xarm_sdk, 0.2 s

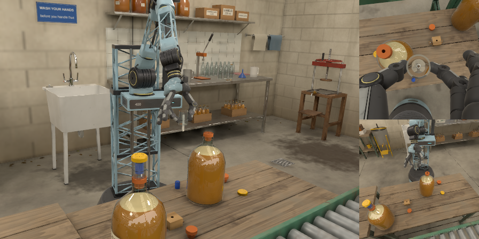R 787 -23 1083, 52 3 -86, 5 -100 -1, 34, tips 0 -31 175, 30 95 176, 0 26 177, -30 99 175. Camera 2020 -551 1428, -89 37 -26, 38 93 4
arm.set_servo_cartesian([786.9, -23.3, 1083.5, -179.5, -31.2, 2.6])
arm.set_gripper_position(189)
arm.move_thumb(0.0, -30.9, 175.3)
arm.move_index(30.3, 94.8, 176.0)
arm.move_middle(0.0, 26.2, 177.3)
arm.move_ring(-30.3, 99.1, 175.0)

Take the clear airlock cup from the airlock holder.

arm.set_servo_cartesian([768.3, 20.7, 1103.3, -179.5, -30.7, 4.6])
arm.set_gripper_position(108)
arm.move_thumb(0.0, -16.5, 171.6)
arm.move_index(30.3, 94.7, 176.0)
arm.move_middle(0.0, 5.5, 170.0)
arm.move_ring(-30.3, 98.9, 175.1)
